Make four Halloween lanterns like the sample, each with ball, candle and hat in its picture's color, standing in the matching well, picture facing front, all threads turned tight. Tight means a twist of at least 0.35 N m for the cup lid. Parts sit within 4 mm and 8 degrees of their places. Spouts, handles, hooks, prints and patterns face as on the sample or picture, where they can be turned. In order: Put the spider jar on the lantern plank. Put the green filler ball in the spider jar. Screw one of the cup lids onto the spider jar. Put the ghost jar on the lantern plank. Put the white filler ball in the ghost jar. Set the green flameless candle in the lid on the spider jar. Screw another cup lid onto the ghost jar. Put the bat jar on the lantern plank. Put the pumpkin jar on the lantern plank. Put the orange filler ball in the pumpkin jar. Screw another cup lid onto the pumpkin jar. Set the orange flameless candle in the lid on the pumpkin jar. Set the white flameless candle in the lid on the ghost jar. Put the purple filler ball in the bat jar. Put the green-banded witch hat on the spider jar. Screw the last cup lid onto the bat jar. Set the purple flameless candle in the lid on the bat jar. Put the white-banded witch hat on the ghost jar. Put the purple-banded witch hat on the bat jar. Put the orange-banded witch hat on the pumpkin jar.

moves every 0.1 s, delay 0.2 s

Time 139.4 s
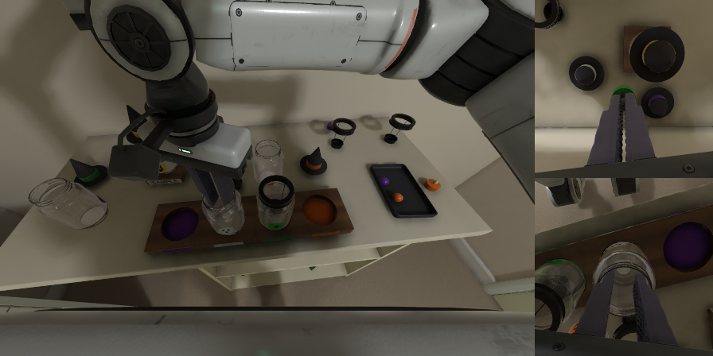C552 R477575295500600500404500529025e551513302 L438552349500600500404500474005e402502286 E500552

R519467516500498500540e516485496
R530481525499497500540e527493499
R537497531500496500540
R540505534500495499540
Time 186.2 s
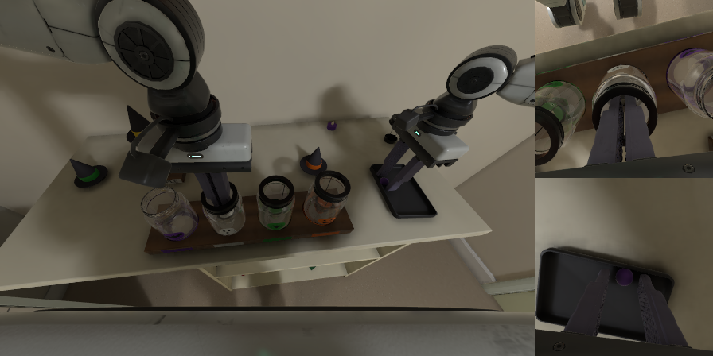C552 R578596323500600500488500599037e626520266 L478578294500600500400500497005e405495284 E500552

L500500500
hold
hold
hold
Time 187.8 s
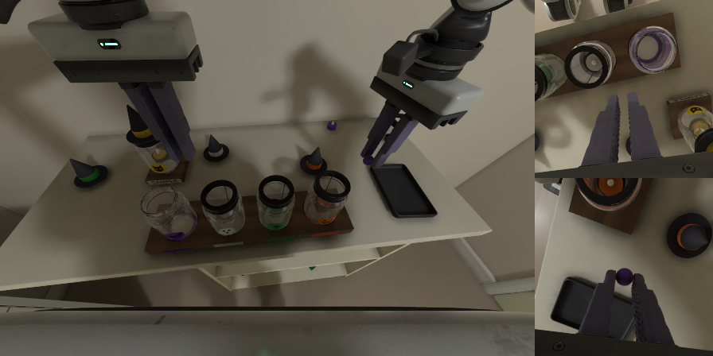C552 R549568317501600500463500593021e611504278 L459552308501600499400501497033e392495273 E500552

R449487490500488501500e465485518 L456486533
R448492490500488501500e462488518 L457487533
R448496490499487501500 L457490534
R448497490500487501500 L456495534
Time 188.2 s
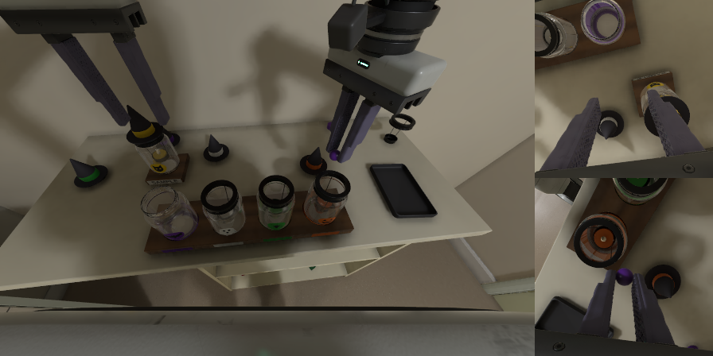C552 R530561313501600500449500586021e599498284 L442546320501600499400501497059e388497272 E500552

R448499489500487500500 L456502534e501504504
R447499489500487500500 L458510533
R447499490500487501500 L463522530
R448499490500488501500e453498505 L471537524
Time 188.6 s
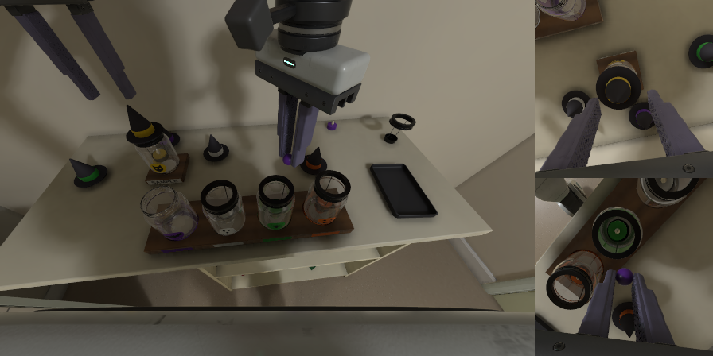C552 R504559308501600500431501572021e574494292 L420544336501600499400501497059e388501274 E500552

R448498490500488501500e452498501 L476546520
R449498490500487501500e453501499 L479548517
R456499491500489501500 L483543514
R467500494501492501500 L488532510
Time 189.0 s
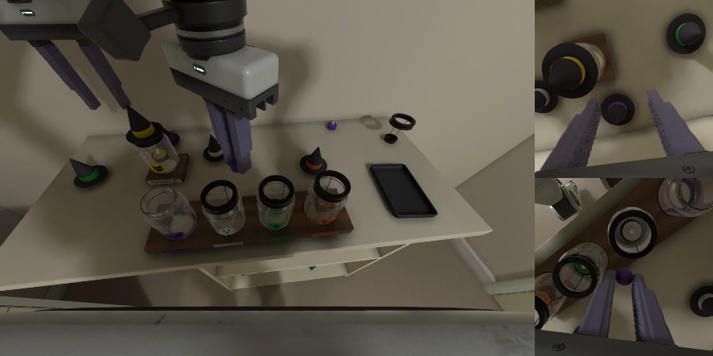C552 R480559303501600500418501557021e552494293 L407561346500600499400500497059e386509277 E500552

R481500496501495501500 L493519506
R493499498 L497507503
hold
hold
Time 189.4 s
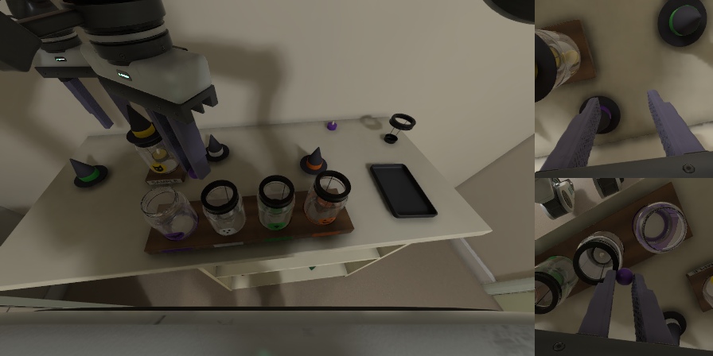C552 R468559300501600500412500548021e543495292 L403573350500600499400500497059e385513278 E500552

hold
hold
B500500501
B500500511
B500500528
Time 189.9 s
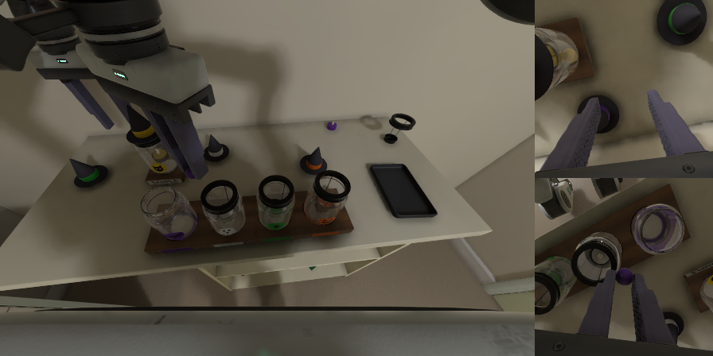C552 R468559300500600500412500548021e543495292 L402573350500600500400500497059e385513278 E500552

R498500500 L498500499 B500500545
B500500553
R499500499 L499500499 B500500552
B500500541
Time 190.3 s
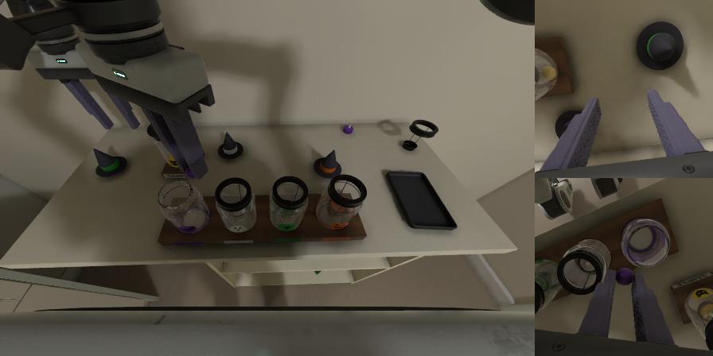C552 R468558300500600500412500548021e543495292 L402573350500600500400500497059e385513277 E500552

R501500500 L501500500 B500500523
hold
R502500501 L502500501
hold
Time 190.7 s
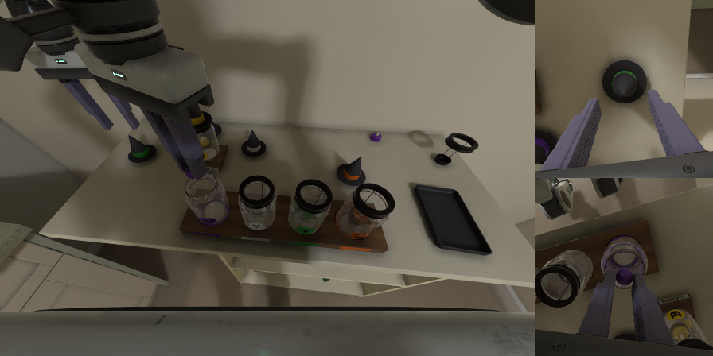C552 R468559300500600500412500548021e543495292 L402573350500600500400500497059e385513278 E500552

hold
hold
hold
hold
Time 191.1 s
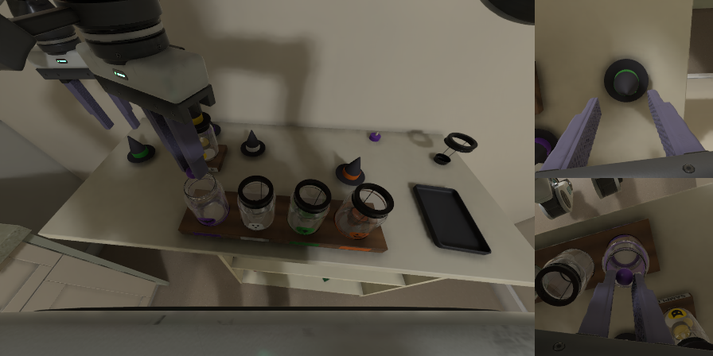C552 R468558300500600500412500548021e543495292 L402573350500600500400500497059e385513278 E500552

R500505501503500498500 L498508499
R499511501506500496500 L496517498
R498520501508500495500 L496528498
R499527502508500496500 L499536499
R500531501505500497500 L500537500
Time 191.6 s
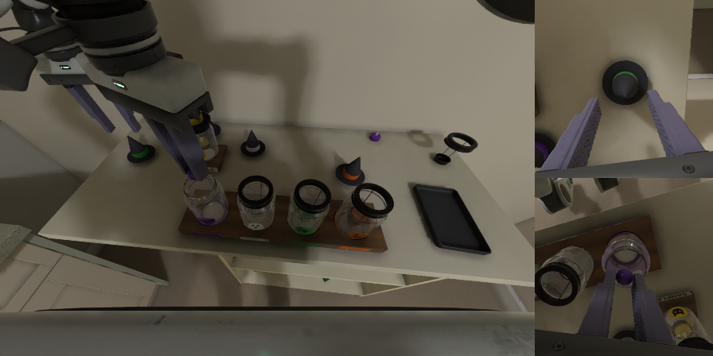C552 R468561300503600505412500548021e541494291 L402577350500600500400500497059e384515277 E500552

R500531500 L500531500
R500524499 L500522500e499505500
R500515500 L500514500
R500507500
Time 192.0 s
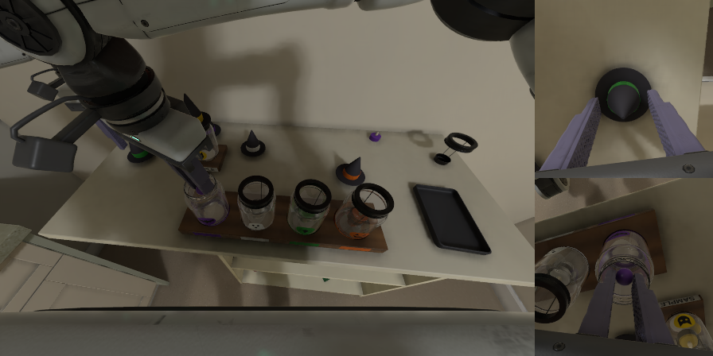C552 R468575301508599513412501548021e537498293 L401593349500600499400500497059e382521277 E500552

L500502500
L500500500
R500500500500500500504 L500500500500500500481
hold
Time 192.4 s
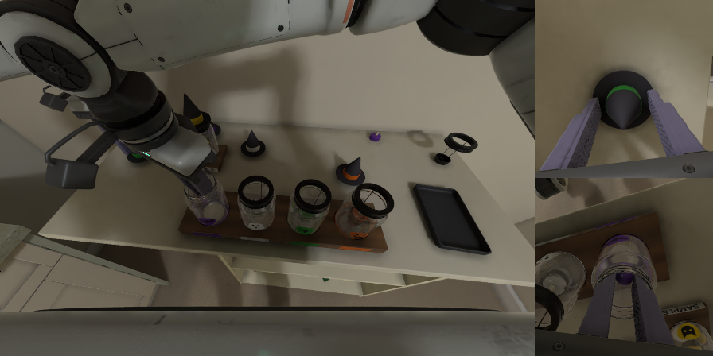C552 R468578301507599513412500548021e537499293 L401595349500600500400500497059e382522277 E500552

hold
hold
hold
hold
R500498500 L500498500
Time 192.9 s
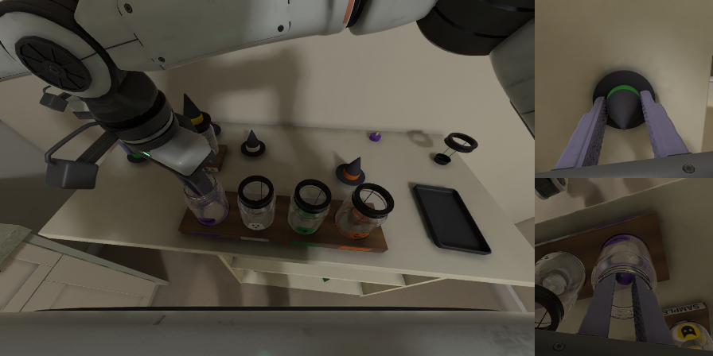C552 R468578301507599513412500548021e537499293 L401595349500600500400500497042e382522277 E500552

R500493500e501494497 L500490500
R500486500 L501479499
R501476500 L506466497500499500500
R503468501 L513458494500498500500
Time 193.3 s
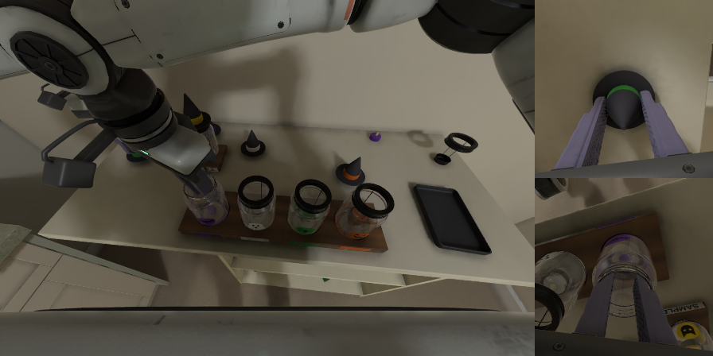C552 R468577301507599513412500548025e537498292 L401594349500600500400500497042e382521277 E500552

R514465504500498501500 L524460489500497500500
R528469507499497501540 L534467484500496500500e503482496
R541483511499496500540 L539470482500495500500
R549496513499496500540e549497504 L540472481499495500500
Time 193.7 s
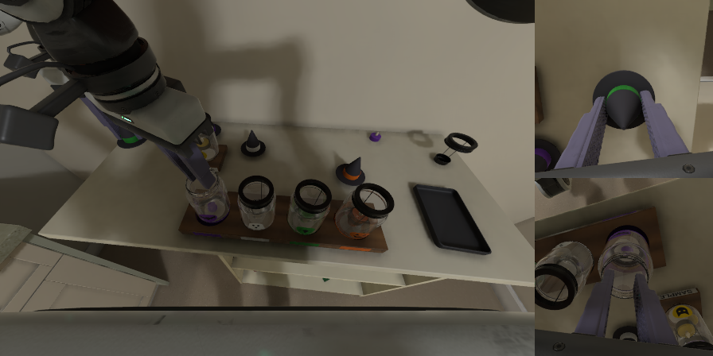C552 R470564301507599513412500547025e541493291 L407577347500600500400500494042e383515276 E500552

R552503514498496500540e553502503 L540473481499495500500
R552503514498495500540e552506501 L541474481500495500500
R552504513499495500500 L543478480500494499500
R552504513499495500500 L545484479499494499500
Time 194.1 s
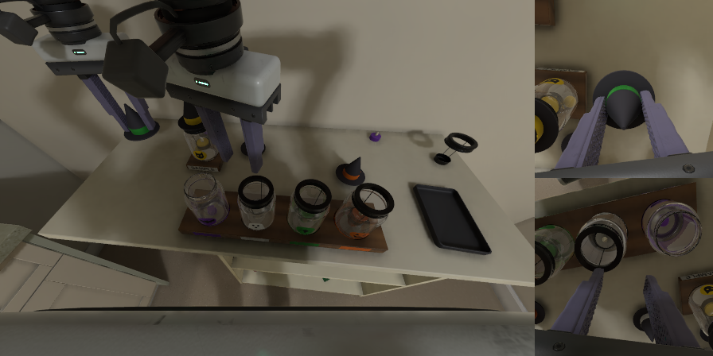C552 R490560307505599511409499542062e562492293 L425564338500600500401500487042e386508275 E500552

R552504514498495499500 L546489478499494500500e517485507
R552503514499496499500 L547493478499494500500e519484507
R552503513499496500500 L547494478500494499500e520486508
R552503513499495500500 L547494478500494499500e522486508
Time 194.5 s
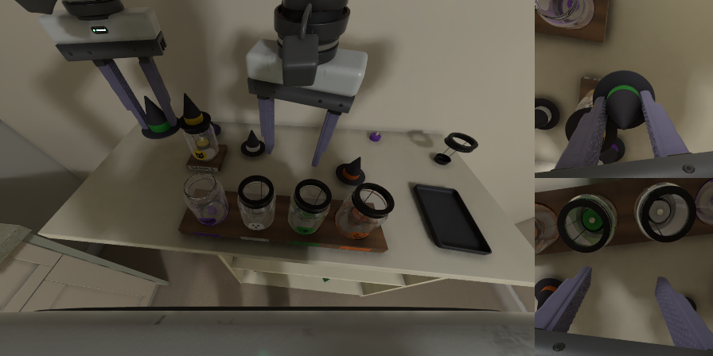C552 R514562313503599510406500534080e585497291 L445557329499600500403499478042e392501278 E500552

R552504514498495500500 L547493478500494499500e525485508
R552504514498496499500 L547493478499494499500e528486508
R552503514499496499500 L547494478499494499500e531486507
R551503514499495500500 L547494478500494499500
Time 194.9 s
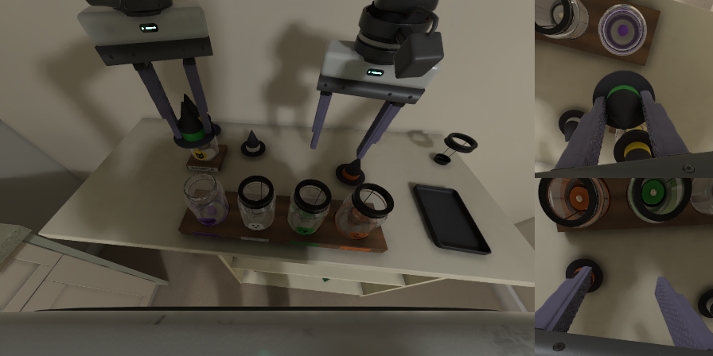C552 R540564321501600507404499526080e608506282 L469554318500600500405500467042e405493282 E500552

R552503514499495500500 L547493478500494500500
R552503513499495499500e520510481 L547493478500494500500
R552503513499495499500e517508482 L547494478500494499500
R551503514499496500500 L547494478500495499500
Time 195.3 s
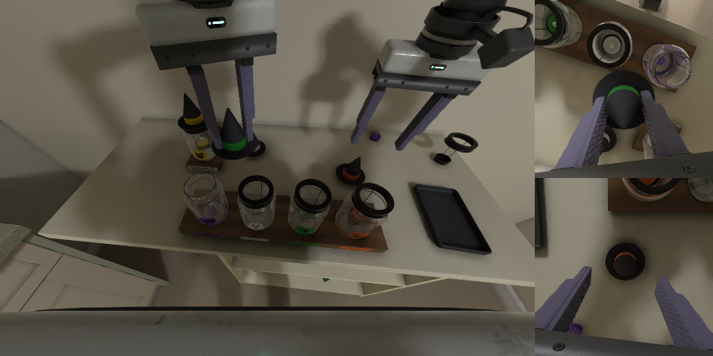C552 R563565327500600506402499519080e619512273 L490550309499600500409499459042e421486285 E500552

R552504514499496500500 L546494479500495499500
R552504514499495499500 L543494480499494499500e539491494
R552503514499495499500 L534495484500495499500
R551503513499495499500 L523497489
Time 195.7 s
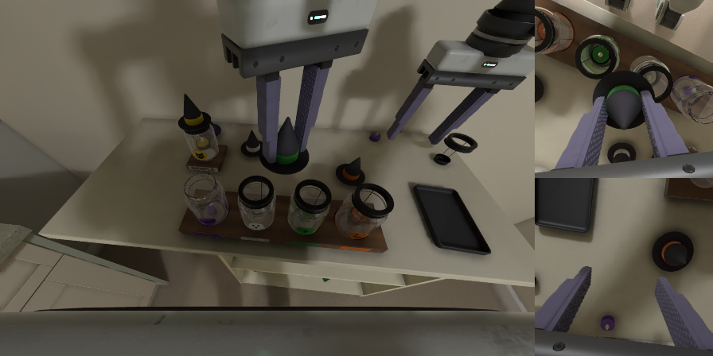C552 R586567333500600504401499512080e624517268 L510548299499600500413500451042e439482284 E500552

R551503514499495499500e501501498 L512499495500499499500
R552503514499495499500e498498503
R551502514499495499500
R547503513500495499500 L499500500
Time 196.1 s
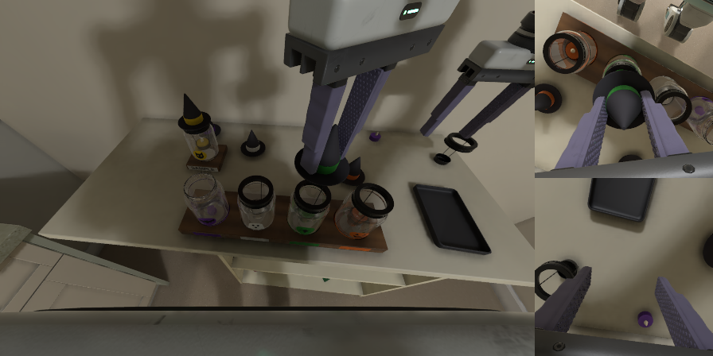C552 R606568339499600501400499506080e625518267 L519547295500600500415500448042e445481282 E500552

R538502511500496499500 L500500500
R526501509
R513500505
hold
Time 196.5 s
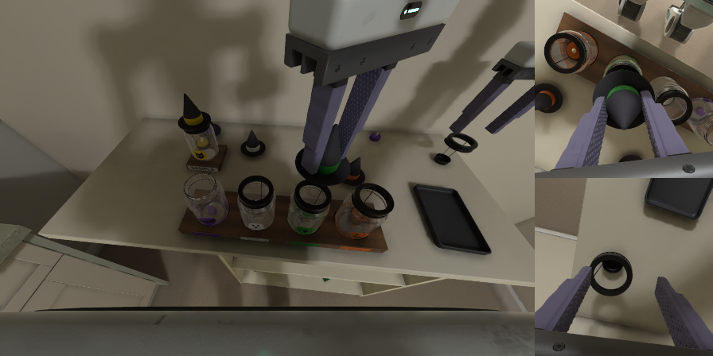C552 R628569344499600499400499499080e622518272 L519547295500600500415500447042e445481282 E500552

hold
hold
hold
R499507502 L501511499
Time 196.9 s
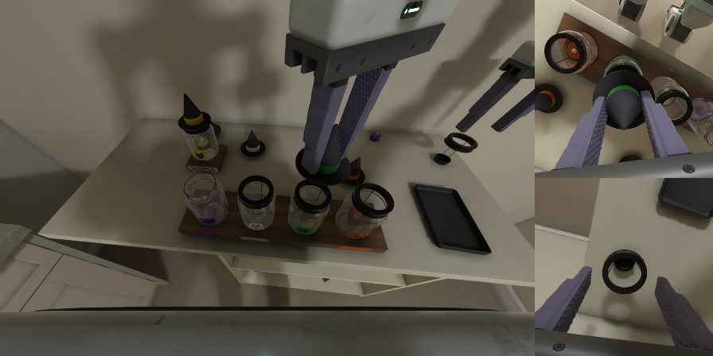C552 R630569345500600500400500498080e622518272 L519547295500600500415500447042e445481282 E500552

R499515503 L502524498
R499522503 L502535499499500501500
R499524502500499500500 L501539500e503510509
R499519501 L500532500500500500500
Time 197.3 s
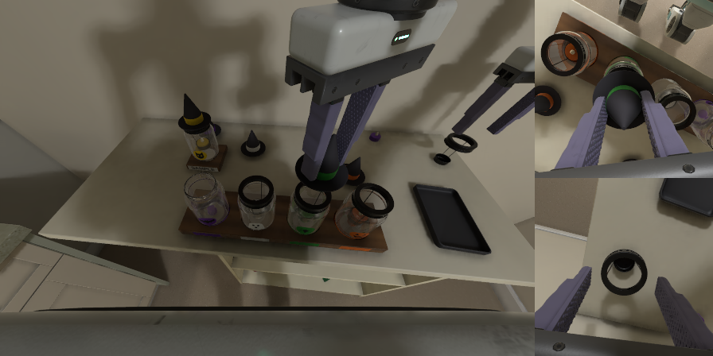C552 R630572346500600500400500498080e622519272 L520552295500600500415500447042e445482284 E500552

R499512500500500500460 L500519500500500500511
R500506500500500500460 L500509499
R500502500500500500460 L500502500
hold
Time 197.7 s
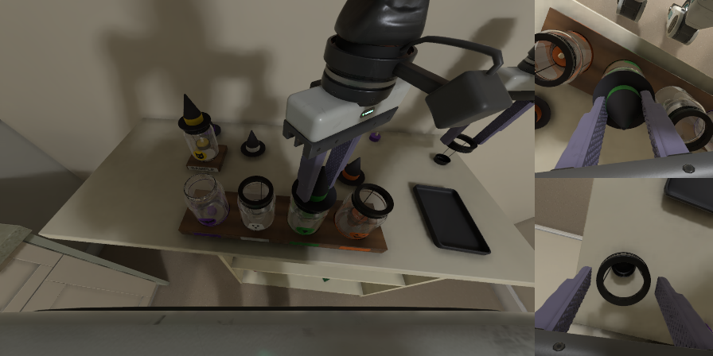C552 R630581346500600500400500498080e623523272 L520566295499600499415499447043e447487287 E500552

R500499500500500500460
R500500500500500500490
R500498500500500500490 L500498500500500500540
R500489500500500500490 L500490500500500500540
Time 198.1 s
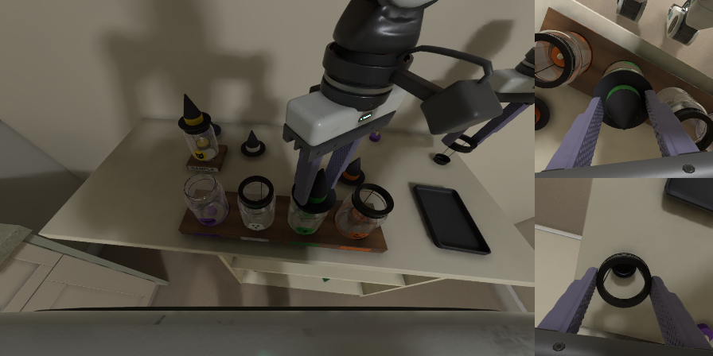C552 R630581346500600500400500498065e623523272 L520566295499600499415499447053e447487287 E500552

R498478499500499500500 L500479500500500499523
R489467497500492500500e497485499 L498465500
R477462494500483500500e498483497 L494457500498499499500
R463471490500474500500e501489494 L481465500492494495500
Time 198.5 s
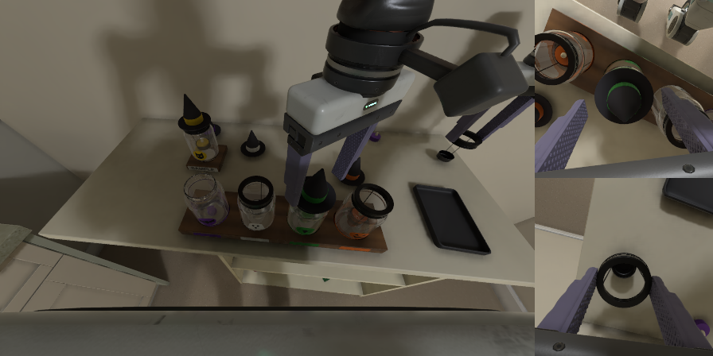C552 R629575346500600500400500496065e622519272 L520559295500600499415500447093e445484285 E500552

R453483487499466500500e503495492 L466479501487489491500
R447489486499463500500e502497495 L456496503484486488500
R446491486499462501500e500497498 L454508503483485486500
R447492485499462501500e498497502 L455513503483485485500
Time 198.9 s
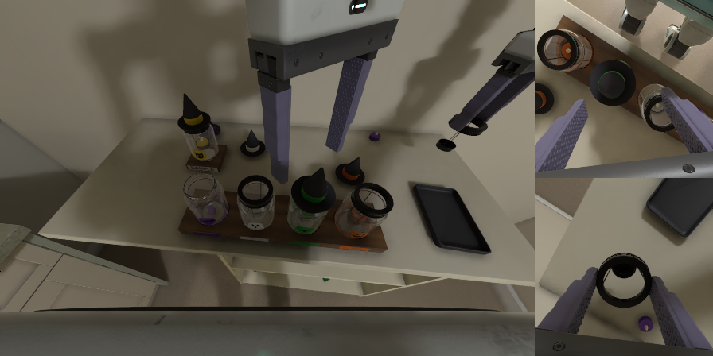C552 R611563341501600500412501453065e623516269 L509546295511598487422501438097e425487286 E500552

R447491485499462501500e495495505 L456514504484485484500
R447491485499462501500e492493508 L456515505486485484500
R446490486500461501500 L456514506487485483500
R447491486500462501500 L456512507488485482500e446540463
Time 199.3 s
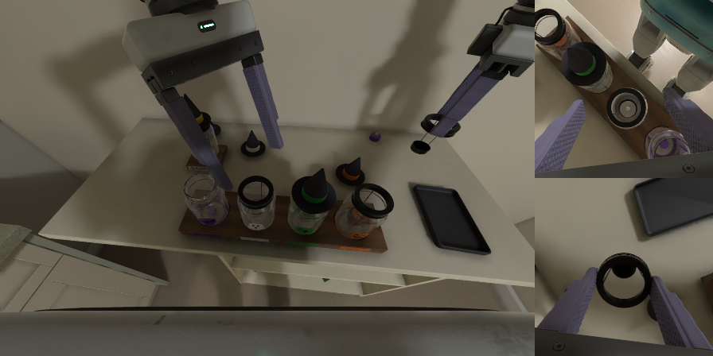C552 R588559334501600500452500412065e621513271 L489552297540586469439500421097e393504281 E500552

R448492486499462500500 L456513508489485482500
R447491486499462500500 L457514508490486482500
R447491485499463501500 L458518508492487482500
R448491485500463501500e477489517 L465527507494489485500
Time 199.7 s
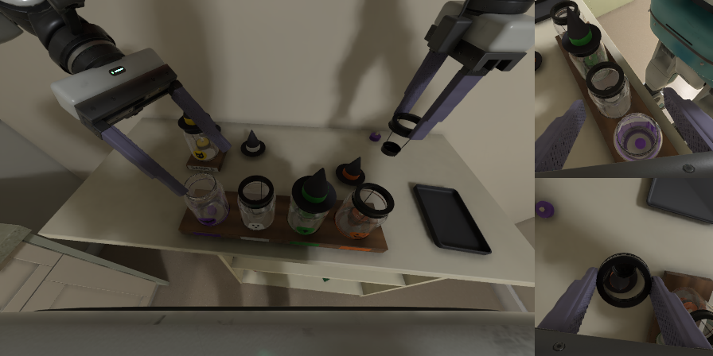C552 R568556328501600500503500400065e616511276 L472557299566568468456500410097e375518267 E500552

R448491486500462501500e474487517 L477537505496492489500
R448490486500462501500e470481515 L497543501498495494500
R448491486499462501500e467482514 L514542496499498498500
R448491486500462501500e464488516 L524532493
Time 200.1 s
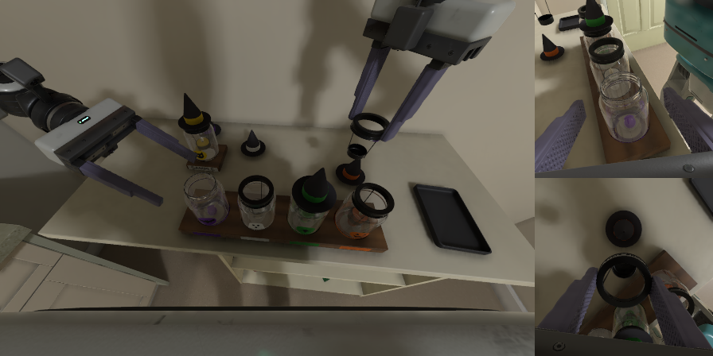C552 R544551322501600500558500418065e605506284 L457569302585547475472500404097e366531252 E500552

R448491486500462501500e461493517 L526521493
R447491486500462501500e459495516 L521513494
R447492486500462501500e457490511 L514507496
R447494486500462500500e456487506 L506503498
